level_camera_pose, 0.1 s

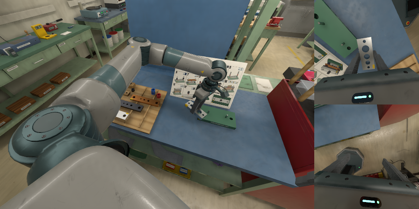R 466 410 16, 0 100 0, 74 0 -67, 128. L 223 542 443, -10 100 3, -77 -6 -64, 50. Base. Head 42 48. Camera 643, 0 75 66, 100 0 0
R617602254500600500574500433128 L556635361490600503423494436050 B500500500 E500500

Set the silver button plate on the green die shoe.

L572634362495600502439498421040
